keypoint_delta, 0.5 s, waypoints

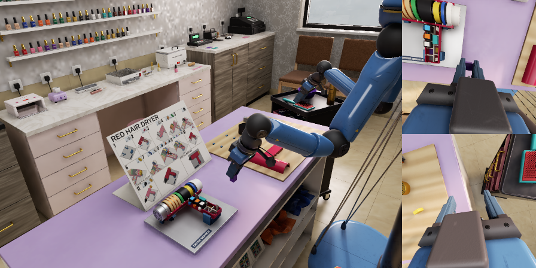R 538 610 1581, -36 87 35, 70 0 72, 68. L 89 587 844, -30 92 27, 66 -1 75, 19. Base. Camera 730, -2 46 89, 100 4 0

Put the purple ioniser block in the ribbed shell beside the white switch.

R500500500 L418510426485501481510501509 B500500500
